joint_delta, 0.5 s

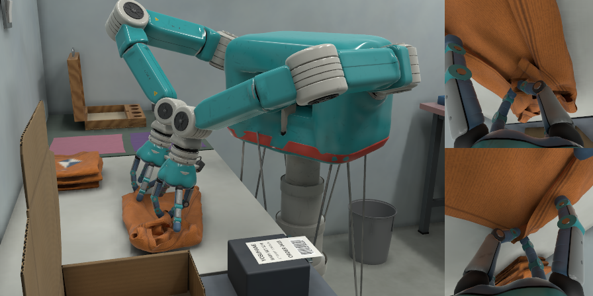R joints 108 40 -123 120 65 -59 147, 431 -192 29, 36 -20 -91, 73 -55 40, 0, tips 0 -6 123, 75 0 122, 0 7 125, -75 0 122. L joints 96 25 -99 89 -99 55 -119, 495 0 38, 26 -14 -96, -85 43 -29, 1, tips 0 4 122, 96 0 109, 0 -10 123, -96 0 109. Torso joints 386. Base. Camera 1097 796 484, -67 -69 -28, -72 70 0

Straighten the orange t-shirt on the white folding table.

R487497505502481485511501t500527478i500500500m500462462r499500500 L497500497504493497506499t500496498i501500500m500509496r499500499 B500500500
